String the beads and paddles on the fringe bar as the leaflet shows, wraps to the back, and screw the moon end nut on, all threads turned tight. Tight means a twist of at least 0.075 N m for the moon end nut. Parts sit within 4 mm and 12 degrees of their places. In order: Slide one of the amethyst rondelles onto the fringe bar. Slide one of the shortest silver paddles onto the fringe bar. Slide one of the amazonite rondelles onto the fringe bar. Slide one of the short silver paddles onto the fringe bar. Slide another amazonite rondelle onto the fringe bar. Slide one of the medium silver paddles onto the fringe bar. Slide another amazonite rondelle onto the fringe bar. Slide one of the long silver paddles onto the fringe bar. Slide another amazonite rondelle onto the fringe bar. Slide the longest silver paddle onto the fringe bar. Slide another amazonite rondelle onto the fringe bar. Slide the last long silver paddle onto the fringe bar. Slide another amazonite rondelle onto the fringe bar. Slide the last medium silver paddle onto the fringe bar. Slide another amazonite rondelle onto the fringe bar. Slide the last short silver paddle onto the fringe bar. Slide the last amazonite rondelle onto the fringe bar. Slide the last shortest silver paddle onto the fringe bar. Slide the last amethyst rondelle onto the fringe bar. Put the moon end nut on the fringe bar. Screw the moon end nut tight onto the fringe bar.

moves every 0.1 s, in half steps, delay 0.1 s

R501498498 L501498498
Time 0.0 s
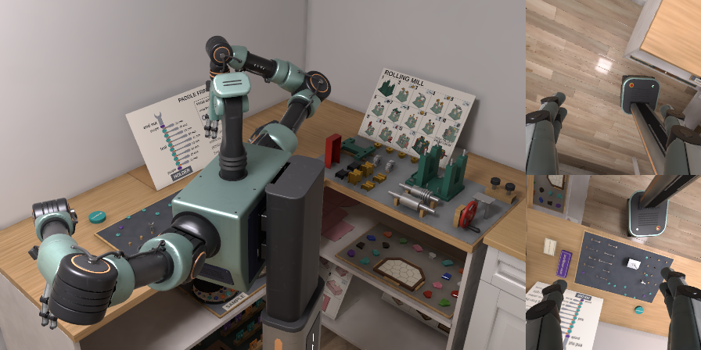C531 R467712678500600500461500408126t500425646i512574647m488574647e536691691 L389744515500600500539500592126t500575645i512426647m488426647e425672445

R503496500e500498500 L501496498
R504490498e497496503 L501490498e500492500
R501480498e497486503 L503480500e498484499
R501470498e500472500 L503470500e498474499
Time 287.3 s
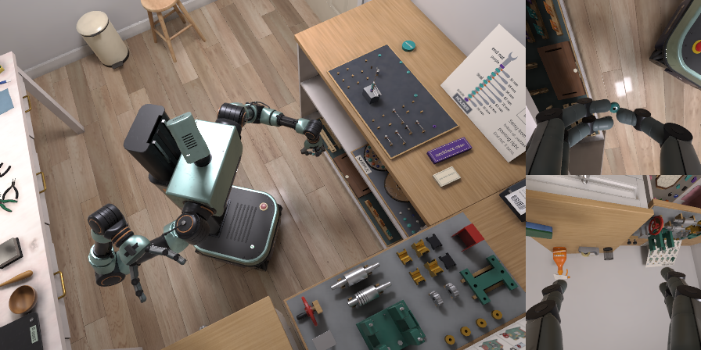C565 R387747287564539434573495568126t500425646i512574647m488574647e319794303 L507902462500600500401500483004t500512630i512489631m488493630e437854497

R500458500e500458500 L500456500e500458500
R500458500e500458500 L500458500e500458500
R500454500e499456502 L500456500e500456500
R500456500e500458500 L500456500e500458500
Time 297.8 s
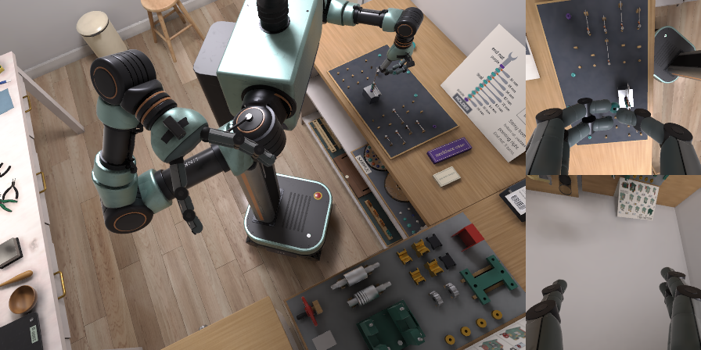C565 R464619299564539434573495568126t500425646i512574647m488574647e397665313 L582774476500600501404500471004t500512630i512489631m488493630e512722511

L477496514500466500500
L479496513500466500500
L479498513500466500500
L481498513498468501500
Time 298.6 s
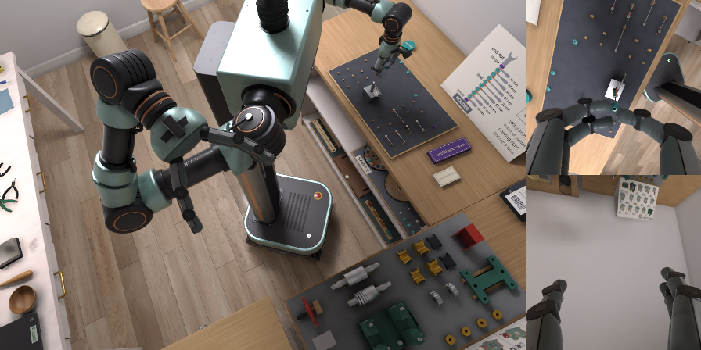C565 R464619299564539434573495568126t500425646i512574647m488574647e397665313 L574774481500600500427500431004t500512630i512489631m488493630e509709525

L482498511500468500500
L484500510500472500500
L487500509500478500500
L490504505500482500500
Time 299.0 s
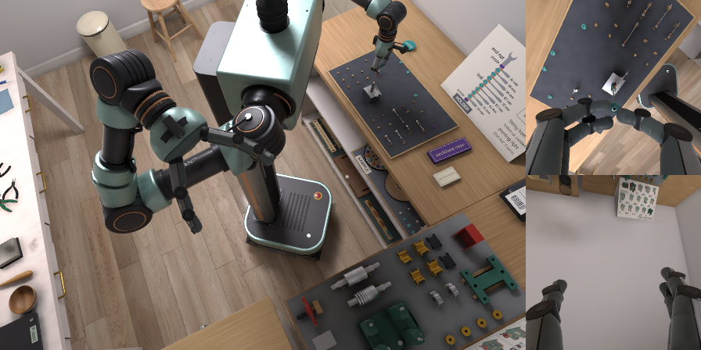C565 R464619299564539434573495568126t500425646i512574647m488574647e397665313 L570773484500600500446500416004t500512630i512489631m488493630e509700531

L493506504500484500500
L493506504500488500500
L494506505500492500500
L498504501500494500500
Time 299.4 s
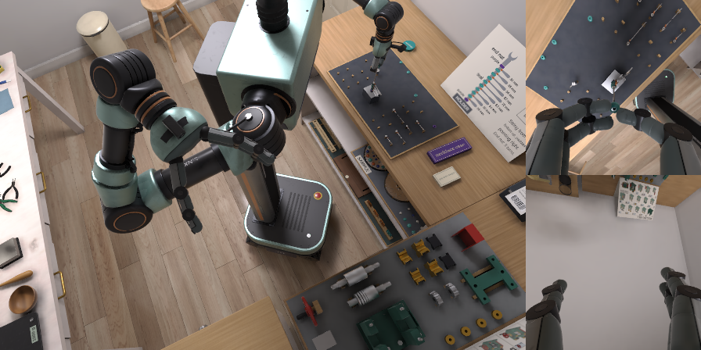C565 R464619299564539434573495568126t500425646i512574647m488574647e397665313 L569775485500600500454500411004t500512630i512489631m488493630e510696533

hold
L500500500
hold
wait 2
L500508500
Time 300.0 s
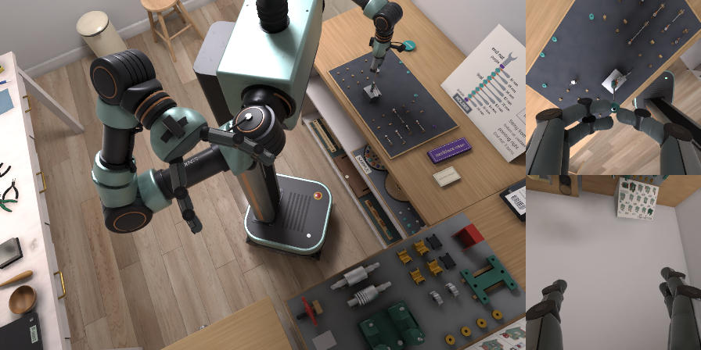C565 R464619299564539434573495568126t500425646i512574647m488574647e397665313 L568775485500600500457500410004t500512630i512489631m488493630e509696533

L500516500
L501518498
L501516498503500503500
L500520500510500507500
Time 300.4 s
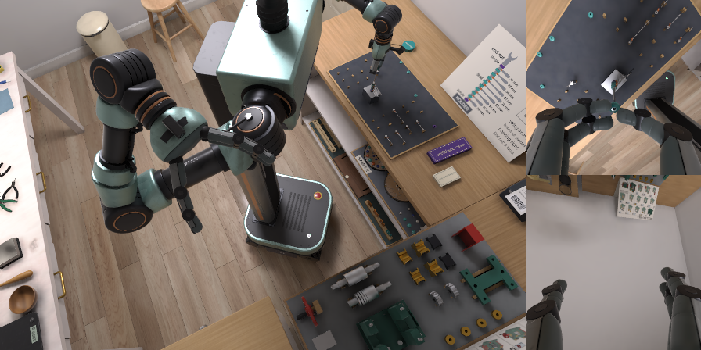C565 R464619299564539434573495568126t500425646i512574647m488574647e397665313 L568778485500600500457500410004t500512630i512489631m488493630e507700531

L502522499517500512500
L502524499521500515500i500502499
L501524496522500517500
L501526496524500518500
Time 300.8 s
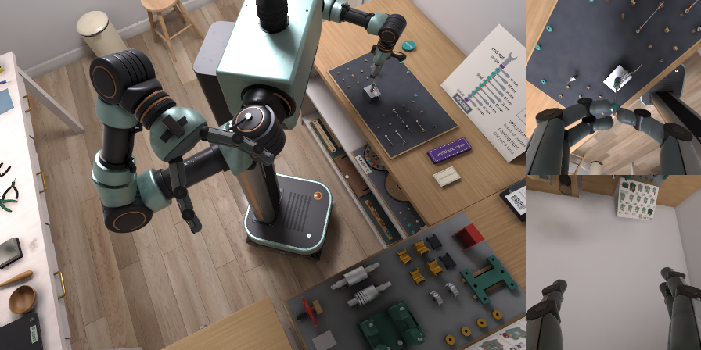C565 R464619299564539434573495568126t500425646i512574647m488574647e397665313 L568783485491599512456507410004t500512630i512489631m488493630e504718517

L501526496524500516500
L501526498524500516500
L501526498524500518500
L501526498523500515500
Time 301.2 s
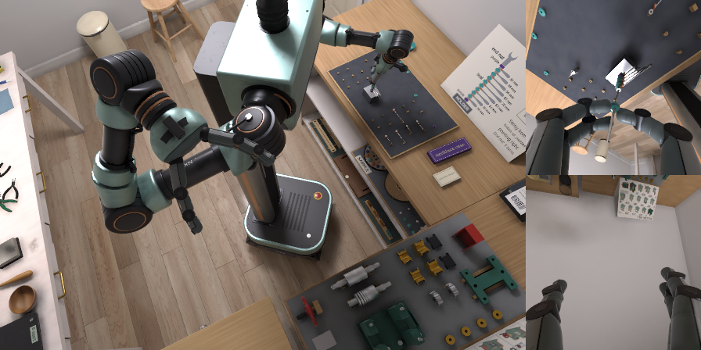C565 R464619299564539434574495568126t500425646i512574647m488574647e397665313 L568789485479594528455517412004t500512630i512489631m488493630e505731498

L501524498517500512500
L500526500510500507500
L499528502
L499520502
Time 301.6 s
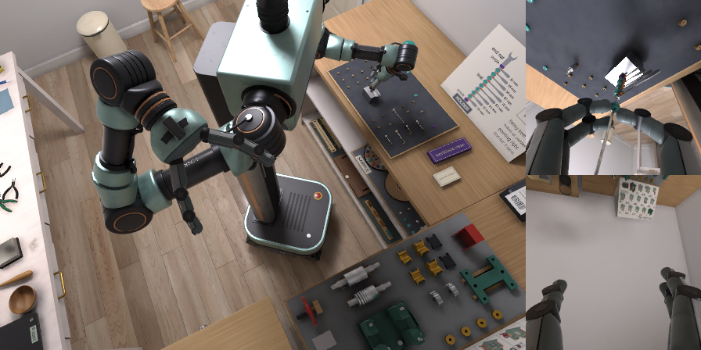C565 R464619299564539434573495568126t500425646i512574647m488574647e397665313 L568794485472588538454522414004t500512630i512489631m488493630e508736485

L499510502
hold
hold
hold
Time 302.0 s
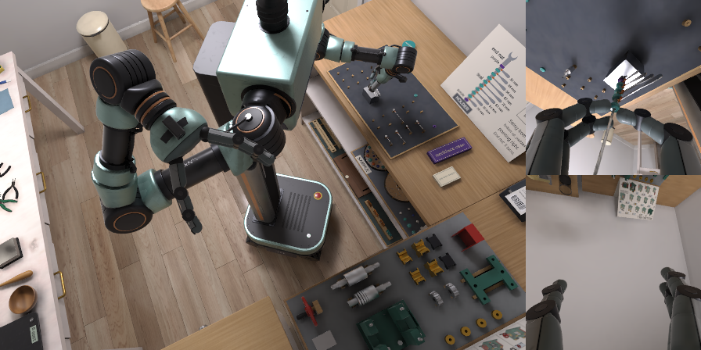C565 R464619299564539434573495568126t500425646i512574647m488574647e397665313 L568796485472588538454522414004t500512630i512489631m488493630e508736484

Lt500499499i500501500
Lt500500499i500501500
Lt500502500i500498500m500498500
Lt500503500i500497500m500497500
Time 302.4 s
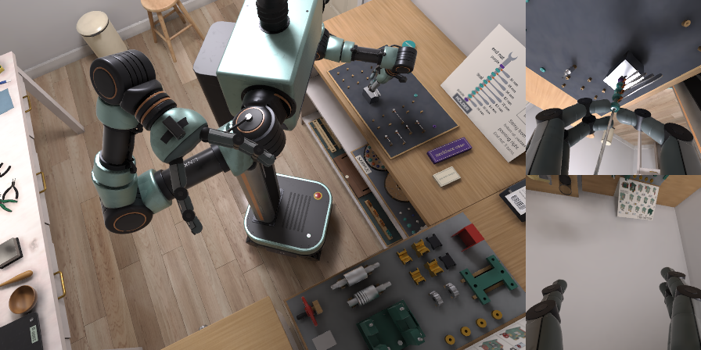C565 R464619299564539434573495568126t500425646i512574647m488574647e397665313 L568796485472588538454522414005t500513629i512489631m488493630e508736484

Lt500504500i500495500m500495500
Lt500504500i500495500m500492500
Lm500493501
hold
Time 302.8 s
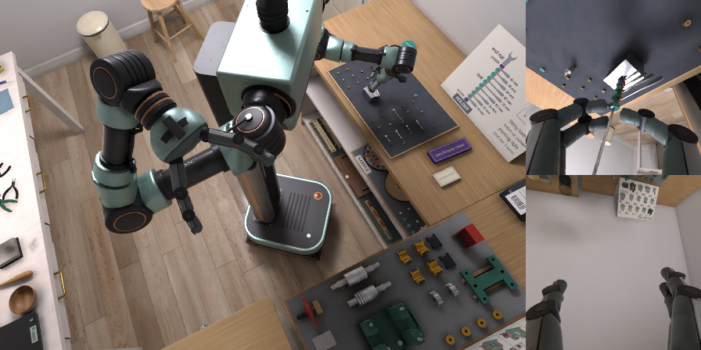C565 R464619299564539434573495568126t500425646i512574647m488574647e397665313 L568796485472588538454522414015t500517629i512484631m488487630e508736484

hold
hold
Lm500499500
hold
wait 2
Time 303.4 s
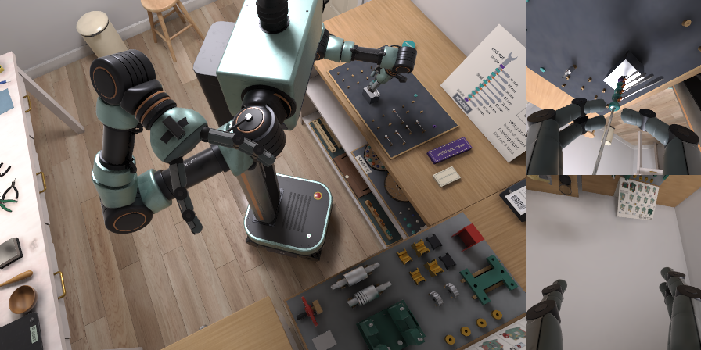C565 R464619299564539434573495568126t500425646i512574647m488574647e397665313 L568796485472588538454522414018t500518629i512483631m488483631e508736484

hold
L500482500
L500464500497500497500
L501454502490500491500
L499452504481500486500
L498448506474500482500
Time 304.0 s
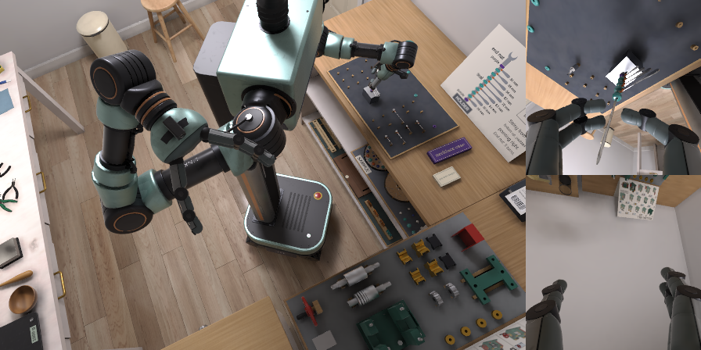C565 R464619299564539434573495568126t500425646i512574647m488574647e397665313 L568791485475590535454521414018t500518629i512483631m488483631e507735488

L498444506471500479500
L499444504470500481500
L499448502472500483500t500496500i500504500m500504500
L501460496479502487500t500498499i500502499m500501499
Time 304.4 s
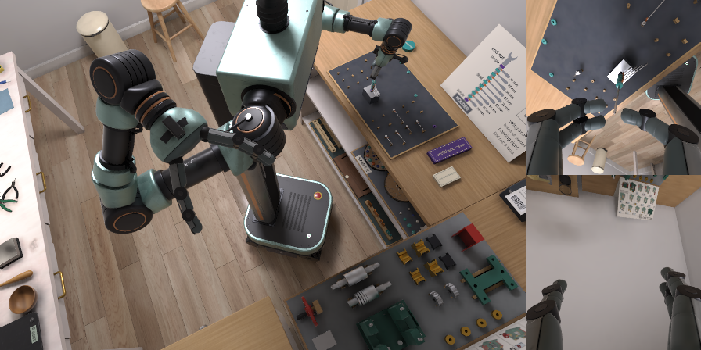C565 R464619299564539434573495568126t500425646i512574647m488574647e397665313 L568780485489598518456511411018t500518629i512483631m488483631e505722512

L508474488484504491500t500497500i500503500m500503500
L528490471491514495500t500499499i500501499m500501499
L547500456497526497500m500501500
L554516445498534499500t500501500i500501500
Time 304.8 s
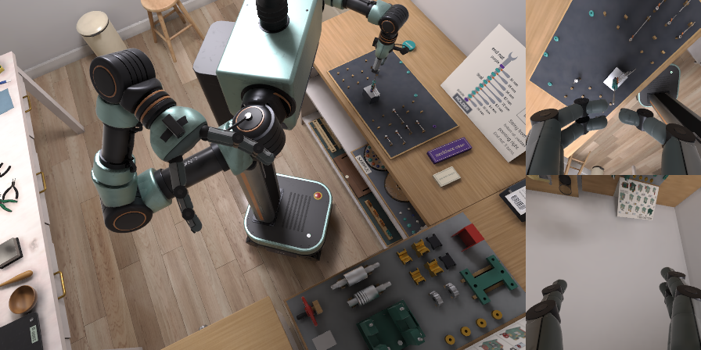C565 R464619300564539434573495568126t500425646i512574647m488574647e397665313 L570774483496600506452504412012t500515629i512486631m488486630e508711523

L551532449500536500500t500499500i500501500m500501500
L544550453500536500500t500499501m500501501
L537562459501538498500t500499500m500501500
L533572466501538498500t500501500m500499500
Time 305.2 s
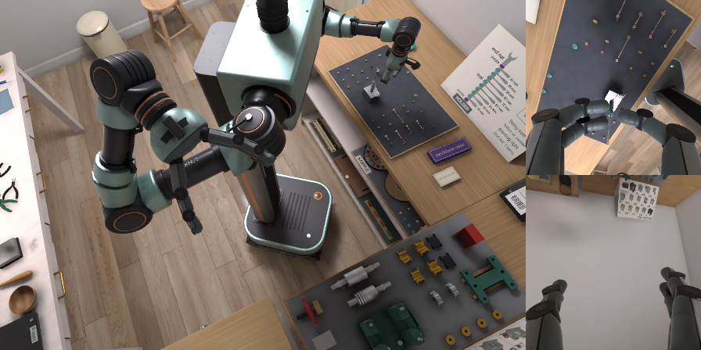C565 R464619299564539434574495568126t500425646i512574647m488574647e397665313 L581780472498600506432503427011t500514629i512487630m488486630e510730500

L530580471501538498500t500500501m500501500
L527584473501538498500
L525588474501538498500t500499500m500501500
L524588476501536498500
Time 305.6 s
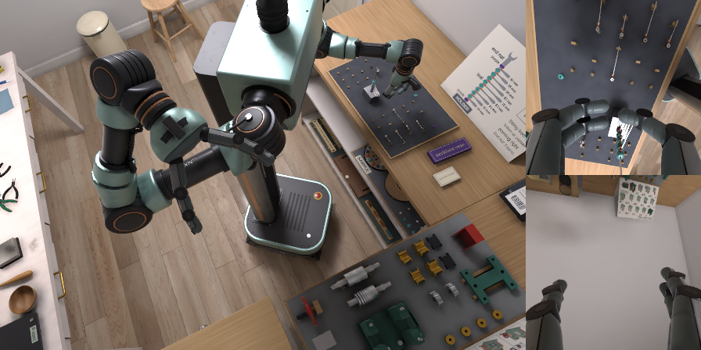C565 R464619299564539434573495568126t500425646i512574647m488574647e397665313 L587797465499600506415503448011t500514630i512487630m488487630e512736483

L521584479499532498500
L515568486498524499500
L506546493500514500500
L502524499501508498500
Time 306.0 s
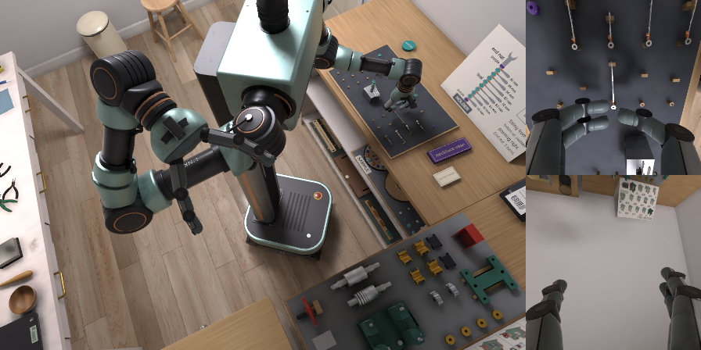C565 R464619299564539434573495568126t500425646i512574647m488574647e397665313 L591812461501600506406503467010t500514629i512487630m488487630e516738474

L499510502
hold
L499500502
hold
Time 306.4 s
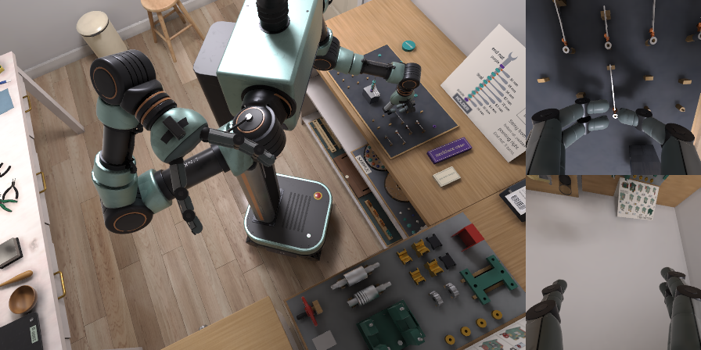C565 R464619299564539434573495568126t500425646i512574647m488574647e397665313 L592817460502600506404503472010t500514629i512487630m488487630e516738473

hold
L500508500
L498516501
L499520502
L500516500
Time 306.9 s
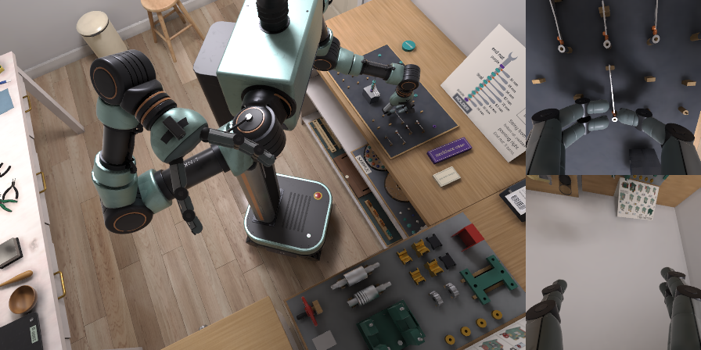C565 R464619299564539434573495568126t500425646i512574647m488574647e397665313 L592820460502600506404503472010t500514629i512487630m488487630e517738473

hold
L499502502
hold
Lt500495500i500504500m500505500
hold
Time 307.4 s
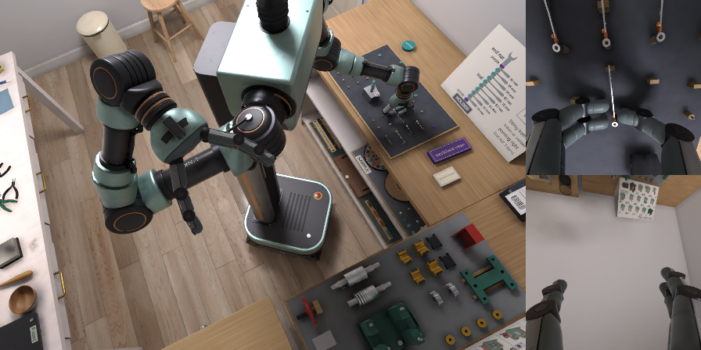C565 R464619299564539434573495568126t500425646i512574647m488574647e397665313 L592821460502600506404503472010t500514629i512487630m488487630e517738472

Li500504500m500505500
Lt500496500i500504500m500505500
Lt500501500i500505500
Lt500501500i500500499m500500499
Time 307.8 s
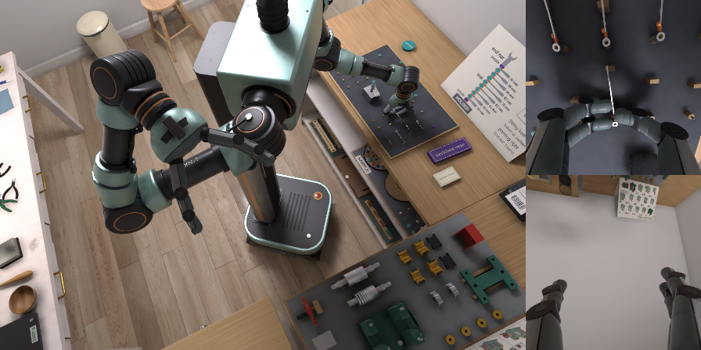C565 R464619299564539434573495568126t500425646i512574647m488574647e397665313 L592821460502600506404504472000t500509630i512491631m488493631e517738472

Lt500498498i500501499m500501498
hold
Lt500496498m500502499
hold
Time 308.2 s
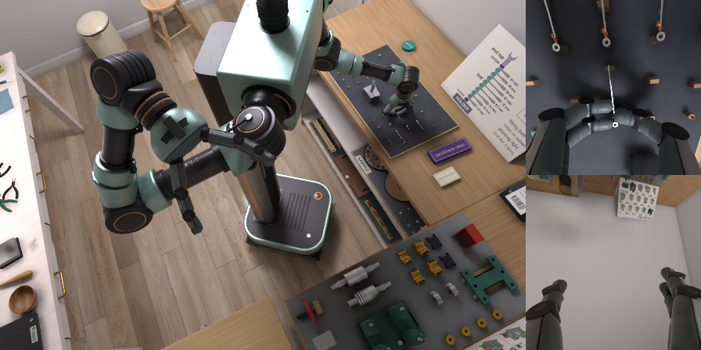C565 R464619299564539434573495568126t500425646i512574647m488574647e397665313 L592821460502600506404503472000t500509629i512492630m488493630e517738472

hold
Lt500498499i500502499
L500492500m500503499
L500480500
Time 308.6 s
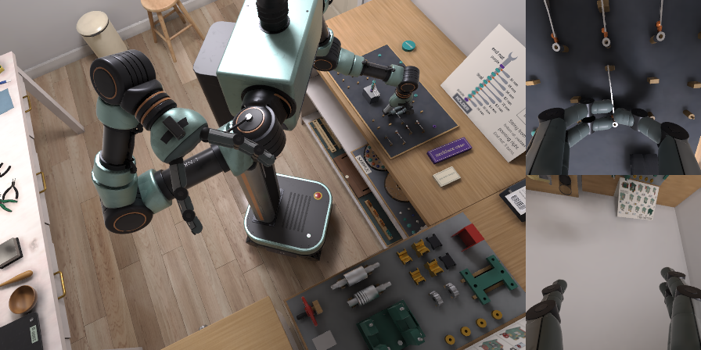C565 R464619299564539434573495568126t500425646i512574647m488574647e397665313 L592821460502600506404503472000t500509629i512491630m488493630e517738472

L496460505
L488434513
L479416521501502498500
L470410529
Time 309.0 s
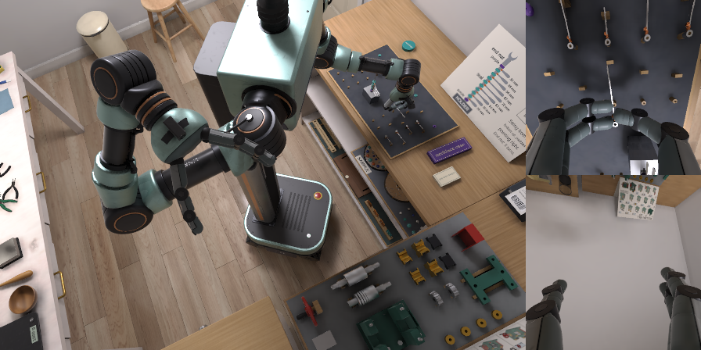C565 R464619299564539434573495568126t500425646i512574647m488574647e397665313 L590811462502600506404504472000t500509629i512491630m488493630e514738475

L465414531500502500500
L464412535500502500500
L464414537500502500500
L463416541500502500500
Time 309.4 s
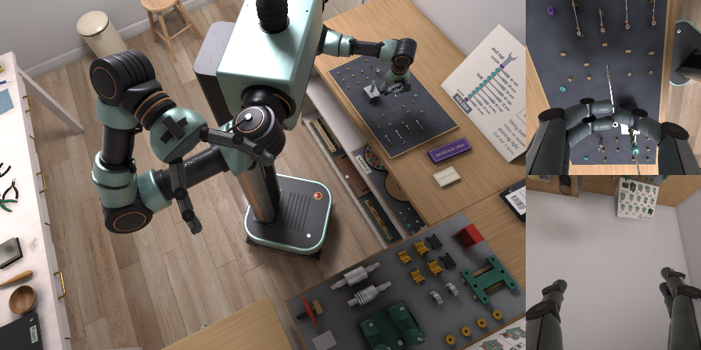C565 R464619299564539434574495568126t500425646i512574647m488574647e397665313 L584793469504600507404506474000t500509629i512491630m488493630e507735488

L460422542500502500500
L458432544500502500500
L459450540500502500500
L465476531500502500500
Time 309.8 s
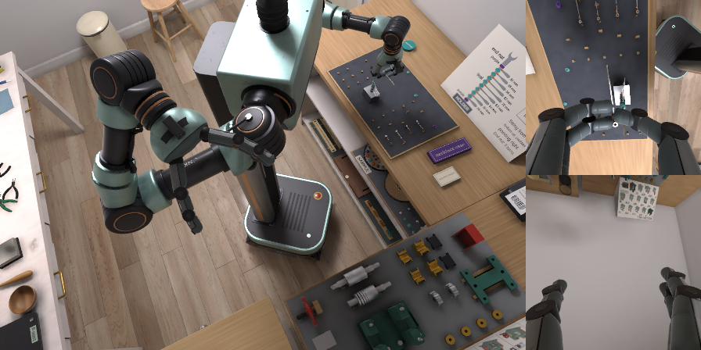C565 R464619299564539434573495568126t500425646i512574647m488574647e397665313 L575777477505600507403507475000t500509629i512491630m488493630e504723511

L480496519
L491502510
hold
L500502500
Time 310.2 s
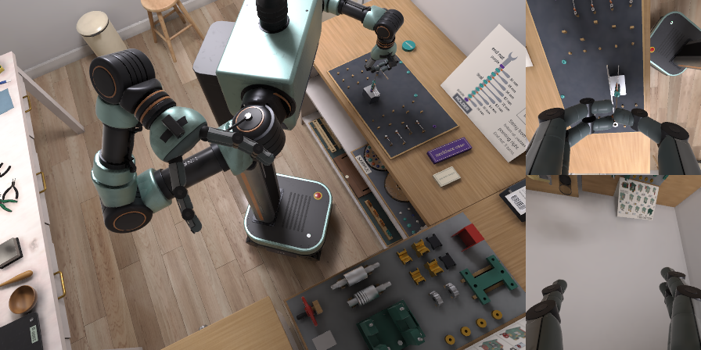C565 R464619299564539434573495568126t500425646i512574647m488574647e397665313 L571776481505600507403507476000t500509629i512491630m488493630e504712523

hold
hold
hold
L500508500
L502518499
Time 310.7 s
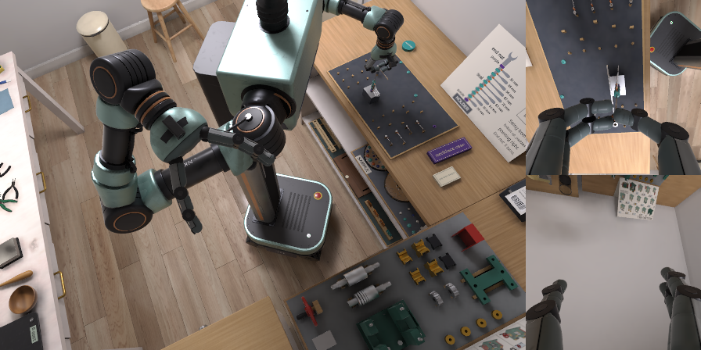C565 R464619299564539434573495568126t500425646i512574647m488574647e397665313 L571776481505600507403507476000t500509629i512491630m488493630e504712523

L502526499500502500500
L501528498502502501500
L501538498506506500500
L501546498510508501500
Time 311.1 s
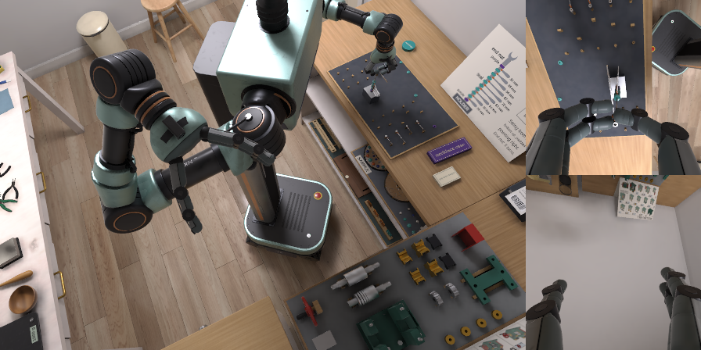C565 R464619299564539434573495568126t500425646i512574647m488574647e397665313 L571780481505600507403507477000t500509629i512491630m488493630e501717518

L501550496511508503500
L501548496511508503500
L501544498508506500500
L498538499504504499500
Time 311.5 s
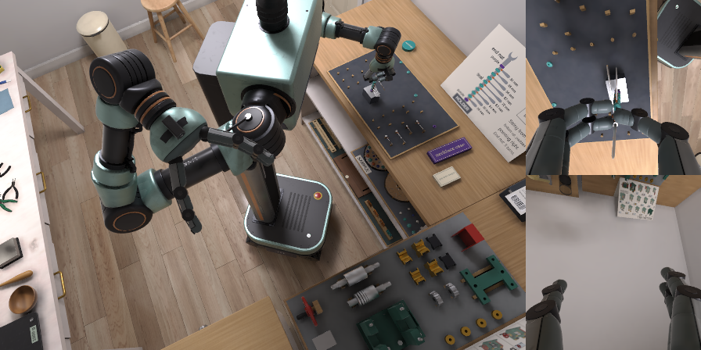C565 R464619299564539434573495568126t500425646i512574647m488574647e397665313 L571790481504599513402506482000t500509629i512491630m488493630e497727505

L500524500
L500510500
hold
hold
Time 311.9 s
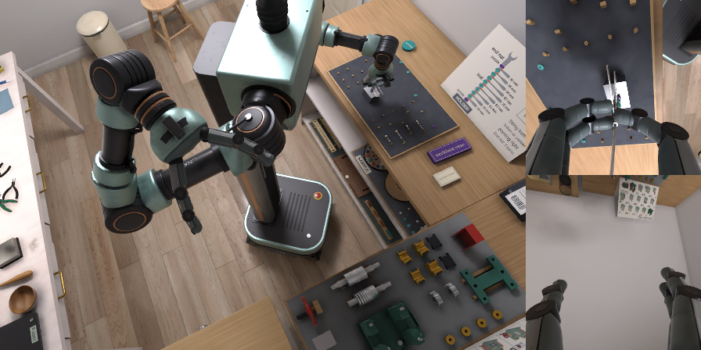C565 R464619299564539434573495568126t500425646i512574647m488574647e397665313 L571797481504599516401507485000t500509629i512491630m488493630e496730500

L500500500502500501500
hold
hold
hold
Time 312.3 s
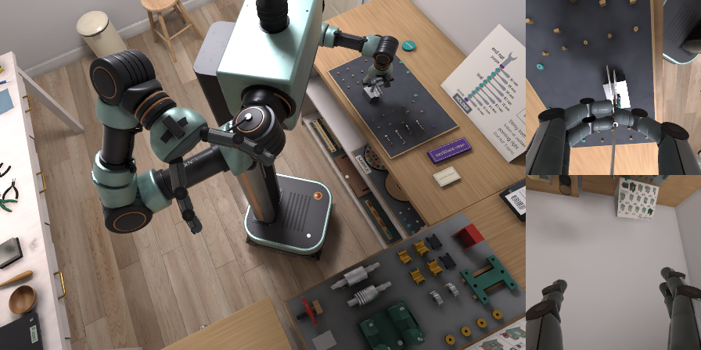C565 R464619299564539434573495568126t500425646i512574647m488574647e397665313 L571797481504599517401507485000t500509629i512491630m488493630e496730500

Lt500499499m500501499
Lt500499500i500501500m500501500
Lt500501500i500499500m500499500
Lt500503500i500497500m500497500
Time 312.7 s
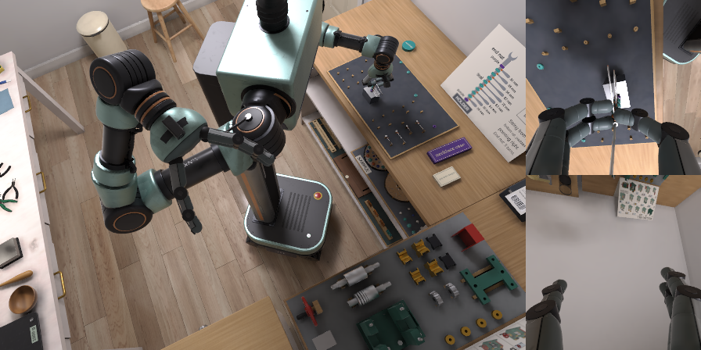C565 R464619299564539434573495568126t500425646i512574647m488574647e397665313 L571797481504599517401507485000t500509629i512492630m488493630e496730500

Lt500504500i500495500m500496500
Lt500505500i500495500m500494500
hold
hold
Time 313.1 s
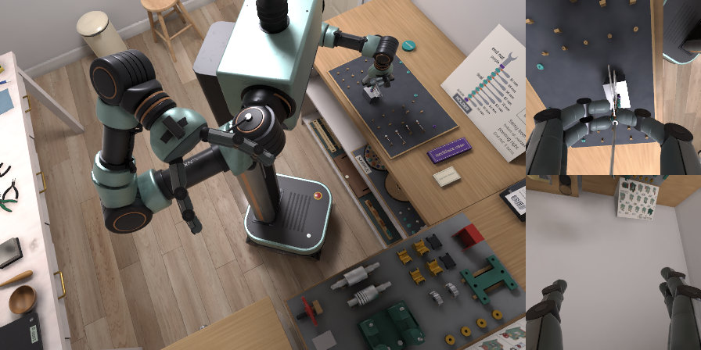C565 R464619299564539434573495568126t500425646i512574647m488574647e397665313 L571797481504599517401507485006t500512629i512488630m488490630e496730500

hold
hold
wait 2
L502478501498500499500
L502454501496500501500
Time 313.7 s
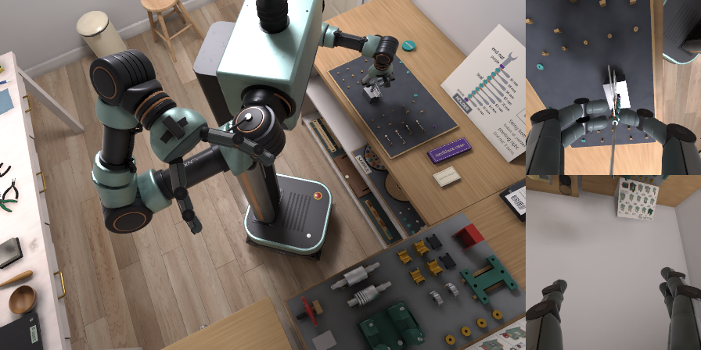C565 R464619299564539434573495568126t500425646i512574647m488574647e397665313 L571797481504599517401507485012t500515629i512486630m488486631e496730500

L502424501491500502500
L502410501489500503500t500503500i500498500m500497500
L502416501489500503500
L504436499491500503500i500498500
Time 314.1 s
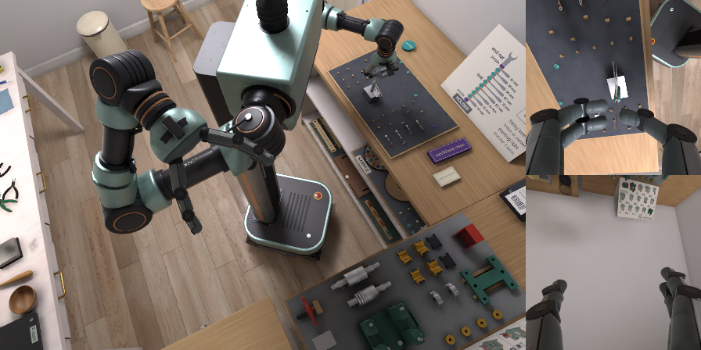C565 R464619299564539434573495568126t500425646i512574647m488574647e397665313 L572781480504599510401505484015t500516629i512485630m488485631e500722512

L527464500493494504500
L554488502495488503500
L574522504496480501500
L586548505498478501500
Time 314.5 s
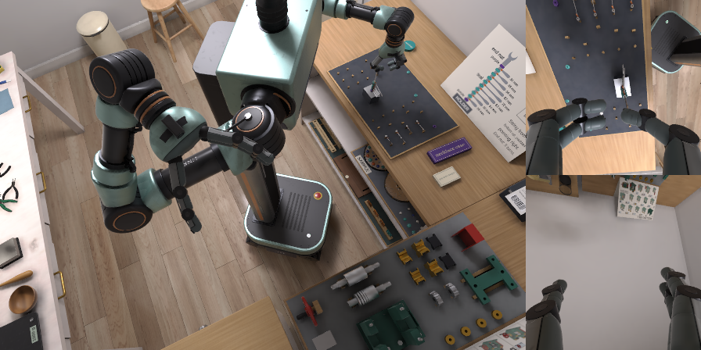C565 R464619299564539434573495568126t500425646i512574647m488574647e397665313 L579775481501600506402503479018t500518629i512483631m488483631e508717518

L584568505498476501500
L578578505498476499500
L572584505499476498500
L570584504497478497500
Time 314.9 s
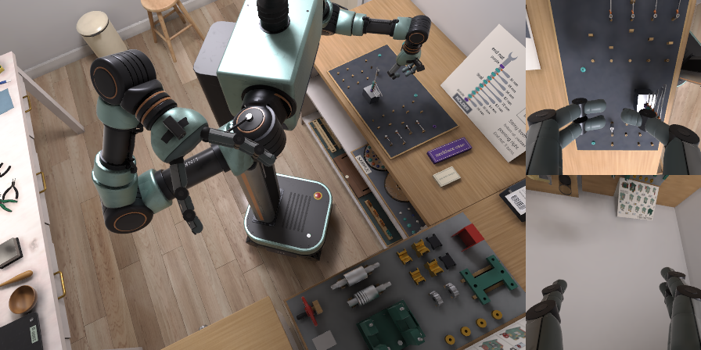C565 R464619299564539434573495568126t500425646i512574647m488574647e397665313 L596789481499600503408500462018t500518629i512483631m488483631e518727502

L567584506497478497500
L565586507499478498500
L555580504499480498500
L547576504499482498500
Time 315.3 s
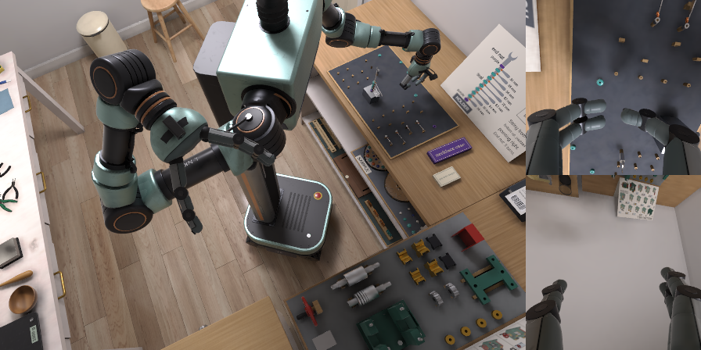C565 R464619299564539434573495568126t500425646i512574647m488574647e397665313 L610807482499600501415500448018t500518629i512483630m488483631e531729488

L530562503501486498500
L518546503501492498500
L508528502501496498500
L501512502
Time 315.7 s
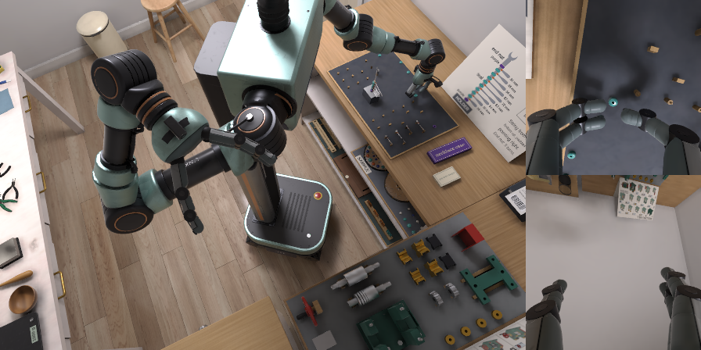C565 R465619299564539434573495568126t500425646i512574647m488574647e397665313 L616819482499600500420499440018t500518629i512483630m488483631e544725480

hold
hold
hold
L498508501
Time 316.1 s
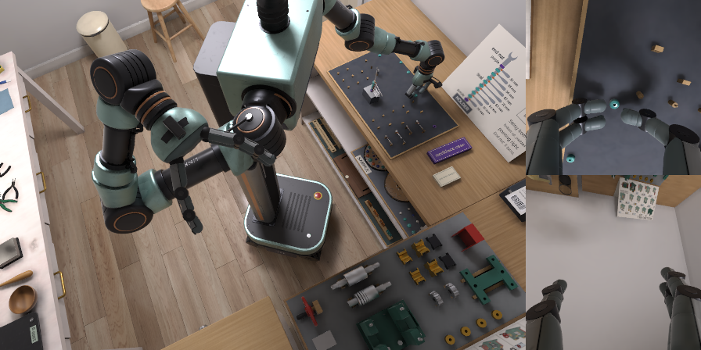C565 R464619299564539434573495568126t500425646i512574647m488574647e397665313 L616820482500600500420500440018t500518629i512483630m488483631e546725479

L498514501
L500516500
L500512500
hold
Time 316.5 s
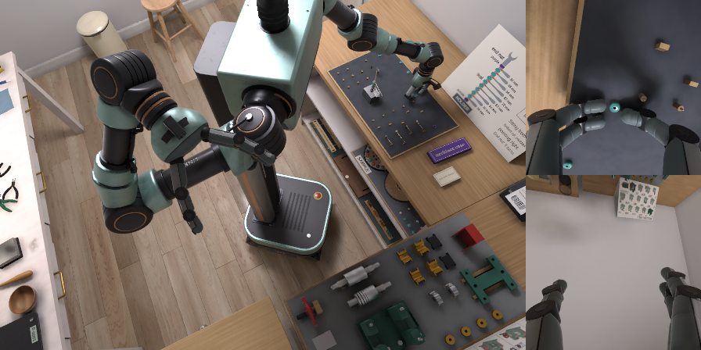C565 R464619299564539434573495568126t500425646i512574647m488574647e397665313 L616823483500600500420500440018t500518629i512483630m488483631e548724477

hold
Lt500495500i500504500m500504500
Lt500494500m500505500
Li500505500
